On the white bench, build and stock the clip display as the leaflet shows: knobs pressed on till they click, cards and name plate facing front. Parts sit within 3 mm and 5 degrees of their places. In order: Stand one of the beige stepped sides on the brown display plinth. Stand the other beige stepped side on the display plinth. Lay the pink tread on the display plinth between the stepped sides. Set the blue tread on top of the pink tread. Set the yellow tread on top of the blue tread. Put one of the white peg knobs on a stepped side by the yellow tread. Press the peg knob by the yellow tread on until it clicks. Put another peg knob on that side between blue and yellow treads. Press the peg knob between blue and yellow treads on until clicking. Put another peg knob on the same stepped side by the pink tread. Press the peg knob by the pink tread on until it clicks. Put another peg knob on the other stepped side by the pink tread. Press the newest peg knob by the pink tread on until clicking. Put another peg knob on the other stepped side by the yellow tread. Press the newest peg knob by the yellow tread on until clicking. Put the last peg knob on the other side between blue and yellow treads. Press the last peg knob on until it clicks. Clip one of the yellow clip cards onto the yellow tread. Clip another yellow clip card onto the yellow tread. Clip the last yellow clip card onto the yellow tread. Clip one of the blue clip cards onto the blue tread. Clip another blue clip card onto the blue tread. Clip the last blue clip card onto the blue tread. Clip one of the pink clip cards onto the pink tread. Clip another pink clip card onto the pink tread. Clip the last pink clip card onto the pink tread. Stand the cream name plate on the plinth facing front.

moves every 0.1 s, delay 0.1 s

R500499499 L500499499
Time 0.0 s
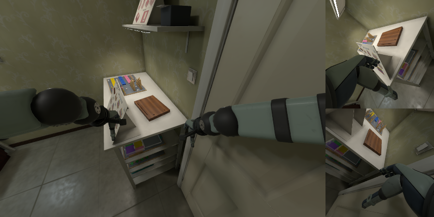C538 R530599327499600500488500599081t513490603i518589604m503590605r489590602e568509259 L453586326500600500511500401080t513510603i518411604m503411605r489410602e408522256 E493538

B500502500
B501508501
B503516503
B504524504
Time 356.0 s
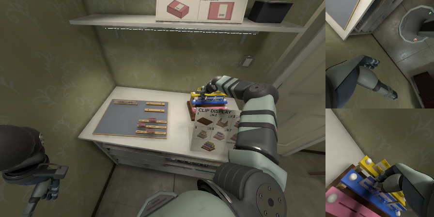C548 R575636410503600507509492599000t512534605i520543606m505546605r491536547e583560318 L421595250490555417527421445080t513510603i518411604m503410605r489410602e416510223 E474547

R498500498
hold
R500500498501500501500
R501501498501500502500
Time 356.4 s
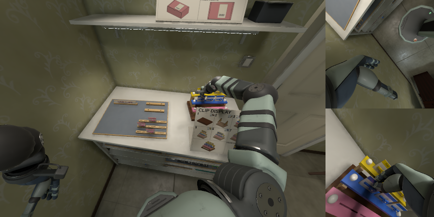C548 R575636410503600507509492599000t512534605i520543606m505546605r491536547e583560318 L421595250490555417527421445080t513510603i518411604m503410605r489410602e416510223 E474547

R502502497501500503500
R502501497501500504500
R502501497501500503500
R502501498501500503500
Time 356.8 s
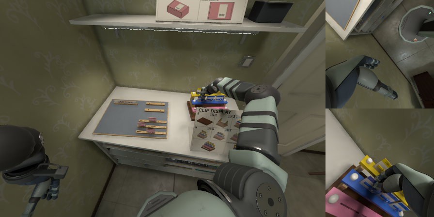C548 R576637409498600509510491599000t512534605i520543606m505546605r491536547e585562317 L421595250490555417527421445080t513510603i518411604m503410605r489410602e416510223 E474547

hold
hold
hold
hold
hold
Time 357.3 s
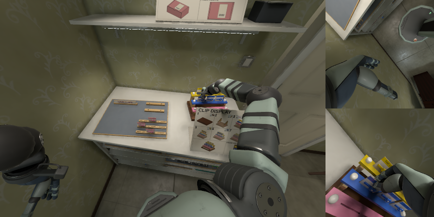C548 R576638409496599509510491599000t512534605i520543606m505546605r491536547e586562317 L421595250490555417527421445080t513510603i518411604m503410605r489410602e416510223 E474547

Rt501505498i500498499m500498499
Rt500501500i500501500m500499500
Rt500499500m500501500
hold
Rt500500499i500503501m500502500
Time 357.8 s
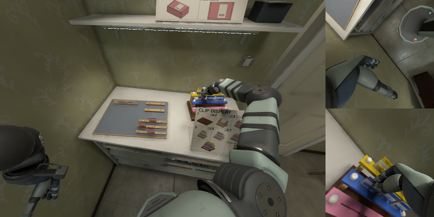C547 R576638410496599509510491599000t512531605i520543606m505546605r491536547e586562317 L421595250490555417527421445080t513510603i518411604m503410605r489410602e416510223 E474547

Rt501500500m500502500
Rt501496499i500509501m500505500
Rt501493499i500511499m500507500r500499504
Rt500495499i500509499
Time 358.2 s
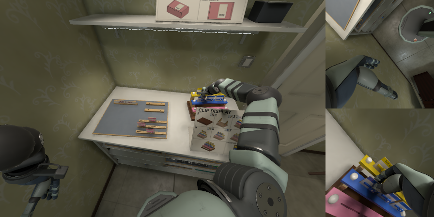C548 R576638410496599509510491599006t512530605i519547607m505549605r491536547e586562317 L421595250490555417527421445080t513510603i518411604m503410605r489410602e416510223 E474547

Rt500498500i501506499m500503500r501499504
Ri500501499m501500500r501499504
Rr500499504
Rr500499504
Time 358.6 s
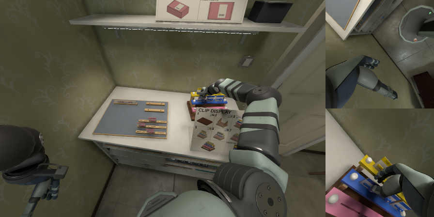C547 R576638410496599509510491599015t512526604i520554606m505553605r492534552e586562317 L421595250490555417527421445080t513510603i518411604m503410605r489410602e416510223 E474547

hold
hold
hold
R499499498503500500500
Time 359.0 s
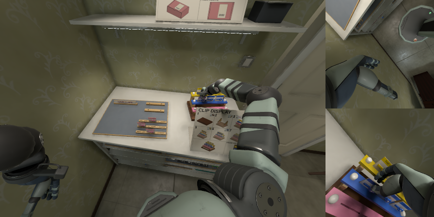C547 R576638410496599509510491599014t512526604i519553605m506553605r492534556e586562317 L421595250490555417527421445080t513510603i518411604m503410605r489410602e416510223 E474547

R499498499507500500500
R500497500511500500500
R500497499512500500500
R500498499509500501500
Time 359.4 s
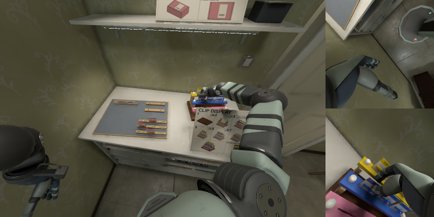C547 R576637410496597523510477597014t512526604i519553605m506553605r492534556e591564313 L421595250490555417527421445080t513510603i518411604m503410605r489410602e416510223 E474547

R500499500
R500499500501500500500
hold
R499499499
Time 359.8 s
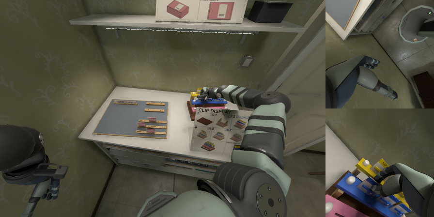C548 R576637411496596527510474596014t512526604i519553605m506553605r492534556e592565313 L421595250490555417527421445080t513510603i518411604m503410605r489410602e416510223 E474547

hold
hold
hold
hold
R499498499
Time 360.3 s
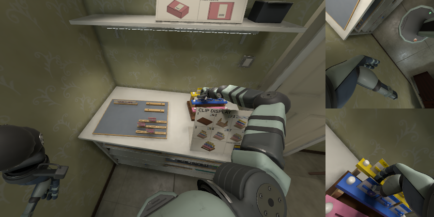C547 R576637411495596527510474596014t512526604i519553605m506553605r492534556e592565313 L421595250490555417527421445080t513510603i518411604m503410605r489410602e416510223 E474547

hold
hold
R500499499
hold
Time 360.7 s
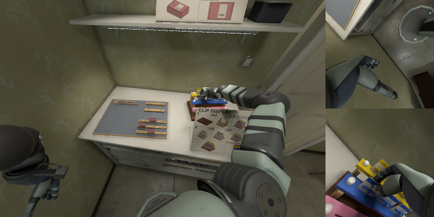C547 R576637411496596527510474596014t512526604i519553605m506553605r492534556e592565313 L421595250490555417527421445080t513510603i518411604m503410605r489410602e416510223 E474547

hold
hold
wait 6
R500498499
hold
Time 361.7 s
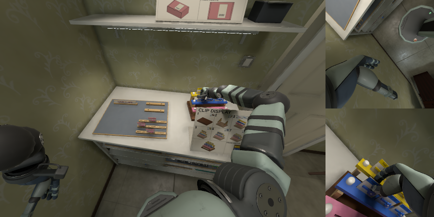C547 R576637411496596527510474596014t512526604i519553605m506553605r492534556e591565313 L421595250490555417527421445080t513510603i518411604m503410605r489410602e416510223 E474547

hold
R499499499
hold
hold
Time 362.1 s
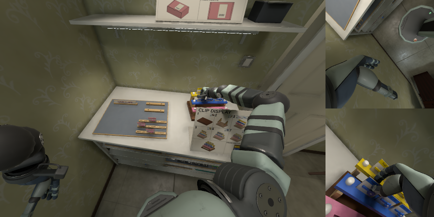C547 R576637412496596527510474596014t512526604i519553605m506553605r492534556e591565314 L421595250490555417527421445080t513510603i518411604m503410605r489410602e416510223 E474547

hold
R501503494
R502504491499501500500
R502494493
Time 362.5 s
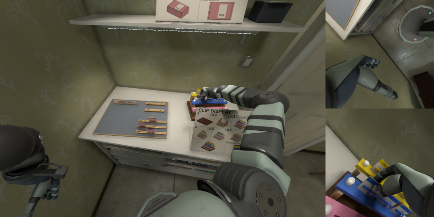C548 R576638410496596526511474596014t512526604i519553605m506553605r492534556e592565313 L421595250490555417527421445080t513510603i518411604m503410605r489410602e416510223 E474547

R499482496
R489479494e503494497
R478481491499500499500e500493498
R465487487498500499500
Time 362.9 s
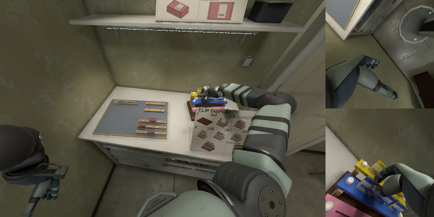C547 R573632408496597526511475596014t512526604i519553605m506553605r492534556e594562311 L421595250490555417527421445080t513510603i518411604m503410605r489410602e416510223 E474547

R454491483498499499500
R450494481
R450495481498500500500
R452497482498500500500
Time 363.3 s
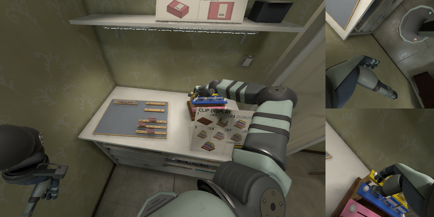C547 R554629401497597523510477597014t512526604i519553605m506553605r492534556e588556314 L421594250490555417527421445080t513510603i518411604m503410605r489410602e416510223 E474547

R451499482498499499500
R451502481498499499500e468493516
R451503481498500500500e467496515
R452506482498500500500
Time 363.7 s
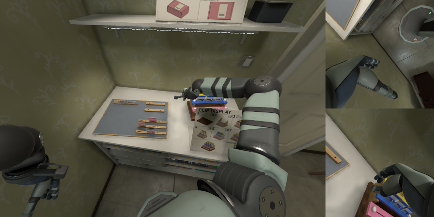C547 R533629394497598520510480598014t512526604i519553605m506553605r492534556e575553321 L421594250490555417527421445080t513510603i518411604m503410605r489410602e416510223 E474547

R452509482498499500500
R452512482498499499500
R453514482
R455516483498500500500
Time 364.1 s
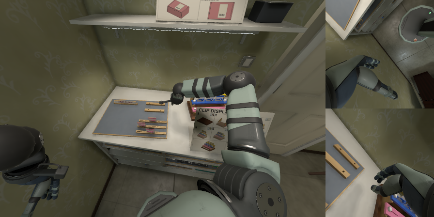C547 R512634386498599517509483598014t512526604i519553605m506553605r492534556e556553326 L421594250490555417527421445080t513510603i518411604m503410605r489410602e416510223 E474547

R455518483498500500500
R455519483498499500500
R457518483e456517501
R460518484499500499500e460520498
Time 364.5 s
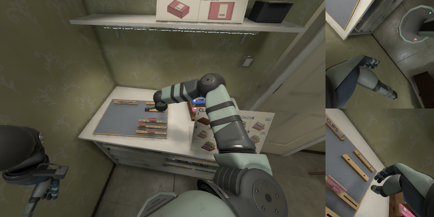C547 R492643379499599514508486599014t512526604i519553605m506553605r492534556e537558327 L422595250490555417527421445080t513510603i518411604m503410605r489410602e417510223 E474547

R466518486499500499500
R480518492499500500500
R494516497
R501509500
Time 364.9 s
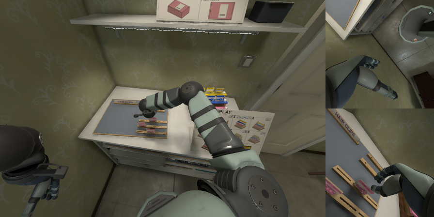C547 R480651375499599512508488599014t512526604i519553605m506553605r492534556e527565327 L422595250490555417527421445080t513510603i518411604m503410605r489410602e417510223 E474547

R502503500
hold
R501499499
hold
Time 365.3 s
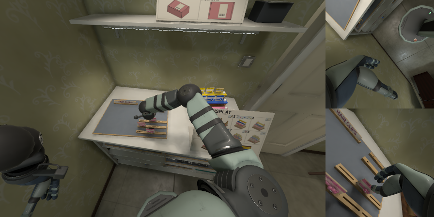C547 R480653375499599512508488599014t512526604i519553605m506553605r492534556e526566327 L422594250490555417527421445080t513510603i518411604m503410605r489410602e416510223 E474547

hold
hold
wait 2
R502499499
R502500500
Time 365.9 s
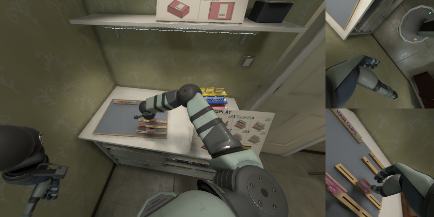C547 R480653375499599512508488599014t512526604i519553605m506553605r492534556e526566327 L422594250490555417527421445080t513510603i518411604m503410605r489410602e417510223 E474547

hold
hold
hold
R501506499
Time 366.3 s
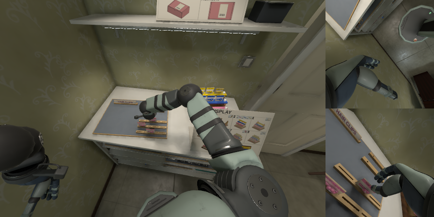C547 R480653375499599512508488599014t512526604i519553605m506553605r492534556e527566327 L422594250490555417527421445080t513510603i518411604m503410605r489410602e417510223 E474547

R501514499
R500516500
R500513500
R501507499500500499500
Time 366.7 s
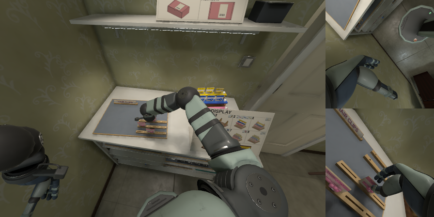C547 R480659376499599512508488599014t512526604i519553605m506553605r492534556e525570327 L422594250490555417527421445080t513510603i518411604m503410605r489410602e417510223 E474547

hold
hold
hold
hold
Rt500501500i500499500m500499500
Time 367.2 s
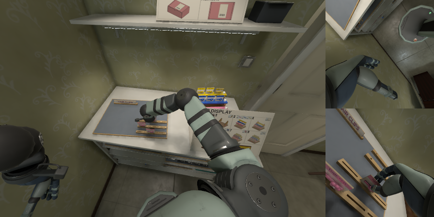C547 R480660375500599512508488599014t512526604i519553605m506553605r492534556e524571326 L422594250490555417527421445080t513510603i518411604m503410605r489410602e417510223 E474547

Rt500504500i500495500m500496500
hold
Rt500504500i500495500m500496500
Rt500504500i500495500m500496500
Rt500504500i500495500m500496500
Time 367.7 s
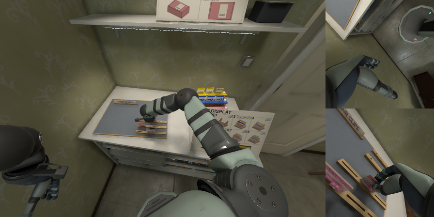C547 R480660375500599512508488599004t513531604i520547605m506548605r492534556e524571326 L422594250490555417527421445080t513510603i518411604m503410605r489410602e417510223 E474547

Rt500504500i500495500m500495500
Ri500497500m500495500
Ri500498499m499500500
Rt501507497i499496498m499499498r500500498
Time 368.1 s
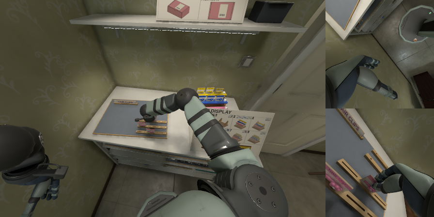C547 R480659375500599512508488599000t512532605i520544606m506544606r492534556e524571327 L422594250490555417527421445080t513510603i518411604m503410605r489410602e417510223 E474547

Rt501510496i499496498m499498498
Rr500500497
Ri499494498m500496499
Rr500500498
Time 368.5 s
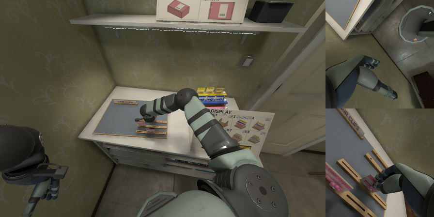C547 R480660375500599512508488599000t513534604i520544606m505545605r492534553e524571326 L422594250490555417527421445080t513510603i518411604m503410605r489410602e417510223 E474547

Rr500500498
hold
R500498499r500500498
R500489499
R503479500r500500498
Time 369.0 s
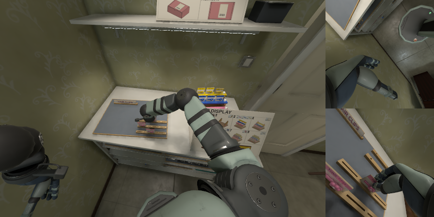C547 R480659375500599512508488599000t513533604i521544606m505544605r492534550e525569326 L422594250490555417527421445080t513510603i518411604m503410605r489410602e417510223 E474547

R518475503
R534475506
R545477508499499500500r500501499
R549479509499498500500e552483502
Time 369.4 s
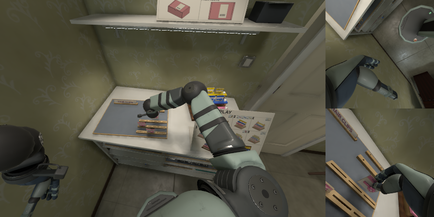C547 R490648377500599512508488599000t513533604i521543606m505544605r492534549e538560328 L422595250490555417527421445080t513510603i518411604m503410605r489410602e417510223 E474547

R550479510499498500500
R550480510499498500500
R549482509499498500500r500501499
R550483510499498500500
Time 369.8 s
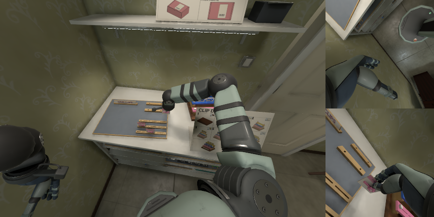C548 R511640382500599511504489599000t513533604i521543606m505544605r492535548e561554325 L421595250490555417527421445080t513510603i518411604m503410605r489410602e416510223 E474547

R551486510
R551489510500498500500
R552493510500498500500e543509482
R552496510499498500500e538512482
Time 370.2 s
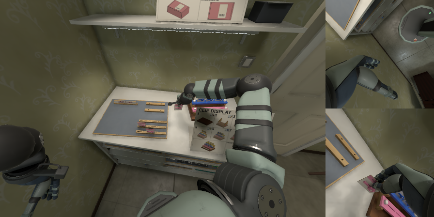C547 R534635387499599510501490599000t513533604i521543606m505544605r492535547e582554318 L421595250490555417527421445080t513510603i518411604m503410605r489410602e416510223 E474547

R553499510e533513482
R552500510500498500500
R551502510500498499500
R551503510499498499500
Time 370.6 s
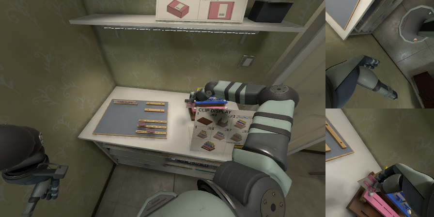C547 R557634392498600509498491600000t513533604i521543606m505544605r492536547e595560309 L421594250490555417527421445080t513510603i518411604m503410605r489410602e416510223 E474547

R547504509499498500500
R541506508
R525511504
R508515500
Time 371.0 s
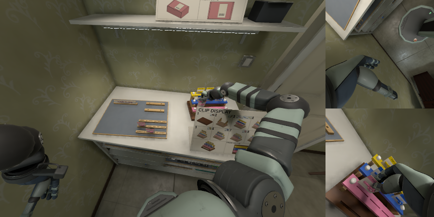C547 R576637397498600509496491600000t513533604i521543606m505544605r492536547e599564307 L421594250490555417527421445080t513510603i518411604m503410605r489410602e416510223 E474547

R500510499
hold
hold
R499498498500499500500
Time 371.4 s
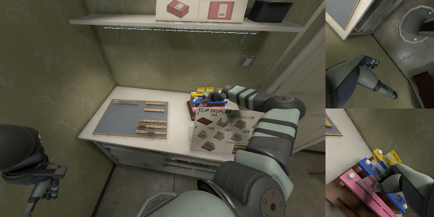C548 R577641397498600508496491600000t513533604i521543606m505544605r492536547e598564307 L421594250490555417527421445080t513510603i518411604m503410605r489410602e416510223 E474547

Ri498494498r500501499
hold
hold
hold
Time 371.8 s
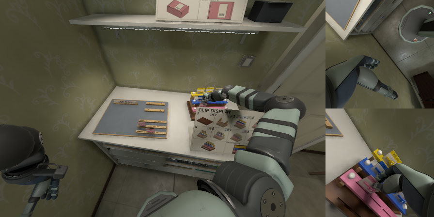C547 R577641397498600508495492600000t512533604i520543606m505544605r492536546e598564307 L421594250490555417527421445080t513510603i518411604m503410605r489410602e416510223 E474547

hold
R499498498
hold
R499498498
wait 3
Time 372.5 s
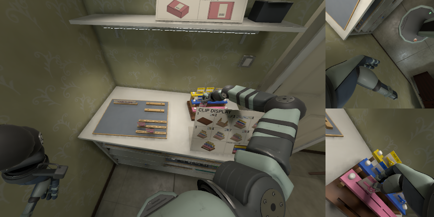C547 R577641397498600508495492600000t512533604i520543606m505544605r492536546e598564307 L421594250490555417527421445080t513510603i518411604m503410605r489410602e416510223 E474547

R499500498501502499500
R499502498501504497500
R498502499501504497500
R498502499501504497500
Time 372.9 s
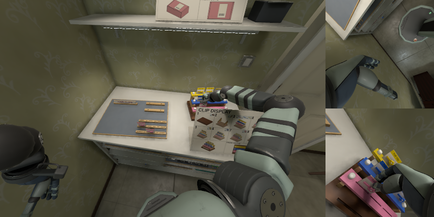C547 R576642397501600509499491600000t512533604i520543606m505544605r492536546e597564308 L421594250490555417527421445080t513510603i518411604m503410605r489410602e416510223 E474547

R498502498501504497500
R499501498501504497500
hold
hold
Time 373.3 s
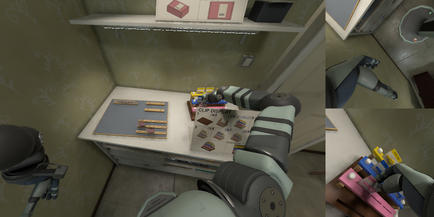C547 R576643397506599510504490599000t512533604i520543606m505544605r492536546e596563310 L421594250490555417527421445080t513510603i518411604m503410605r489410602e416510223 E474547

hold
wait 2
R499500499
R499502499
hold
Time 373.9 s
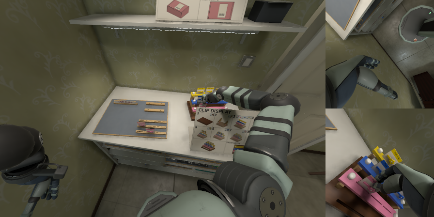C547 R576644397506599510504490599000t512533604i520543606m505544605r492536546e595563310 L421594250490555417527421445080t513510603i518411604m503410605r489410602e416510223 E474547

R500500498
hold
R500499499
R499499500
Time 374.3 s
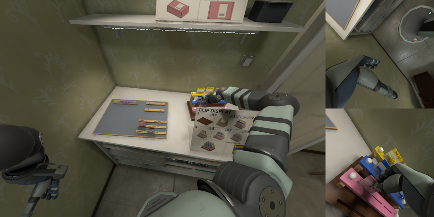C547 R576644397506599510504490599000t512533604i520543606m505544605r492536546e595564310 L421594250490555417527421445080t513510603i518411604m503410605r489410602e416510223 E474547

R498500499
hold
Rt502509498m500496498
R499500498500500501500
